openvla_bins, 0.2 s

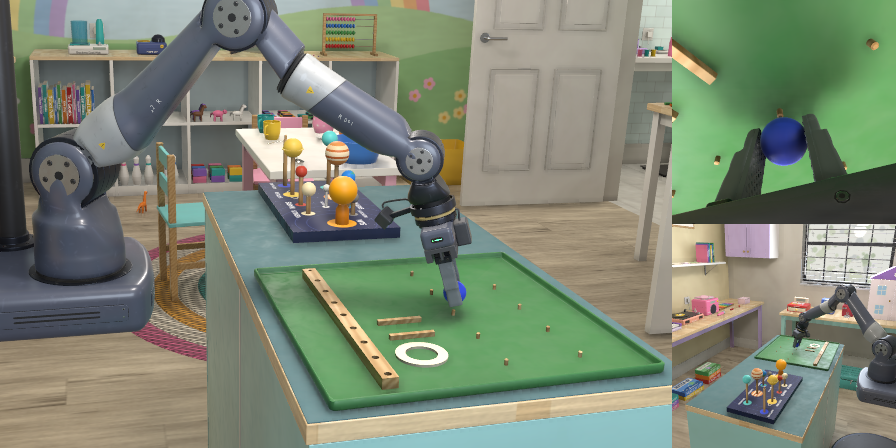R 185 108 1338, 26 94 23, 16 -28 95, 34. Base. Camera 523, 3 -96 -29

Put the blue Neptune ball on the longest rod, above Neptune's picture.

124 106 131 128 128 128 0 128 128 128
